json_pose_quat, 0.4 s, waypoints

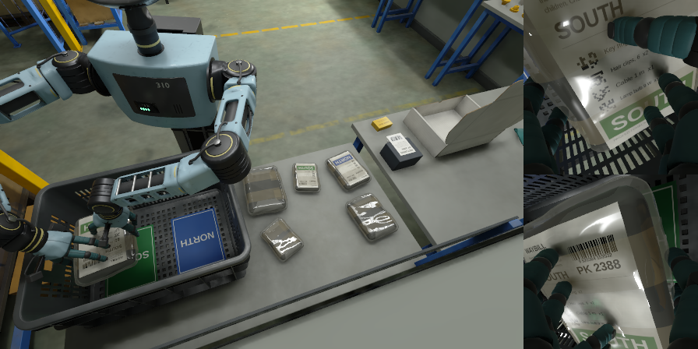R 515 -168 236, -4 37 -93, 12 -92 -37, 95, tips 19 -55 133, 19 57 133, -19 69 129, -19 -48 135. L 428 -126 236, 3 -36 -93, 12 -92 36, 99, tips 19 51 135, 19 -64 132, -19 -51 135, -19 43 136. Base. Camera 667 330 966, -54 -2 -84, -7 100 2
{"right": {"position": [0.515, -0.168, 0.236], "rotation": [0.187, -0.980, -0.062, 0.006], "gripper": 0.095, "thumb": [0.019, -0.055, 0.133], "index": [0.019, 0.057, 0.133], "middle": [-0.019, 0.069, 0.129], "ring": [-0.019, -0.048, 0.135]}, "left": {"position": [0.428, -0.126, 0.236], "rotation": [0.184, 0.981, 0.062, 0.001], "gripper": 0.099, "thumb": [0.019, 0.051, 0.135], "index": [0.019, -0.064, 0.132], "middle": [-0.019, -0.051, 0.135], "ring": [-0.019, 0.043, 0.136]}, "base": [0.000, 0.000, 0.000]}

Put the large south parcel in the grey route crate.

{"right": {"position": [0.513, -0.163, 0.115], "rotation": [0.191, -0.980, -0.056, 0.005], "gripper": 0.080, "index": [0.019, 0.048, 0.135], "middle": [-0.019, 0.049, 0.135], "ring": [-0.019, -0.048, 0.136]}, "left": {"position": [0.430, -0.128, 0.115], "rotation": [0.189, 0.980, 0.056, 0.008], "gripper": 0.084, "thumb": [0.019, 0.052, 0.135], "index": [0.019, -0.044, 0.136], "middle": [-0.019, -0.042, 0.136]}, "base": [0.000, 0.000, -0.001]}
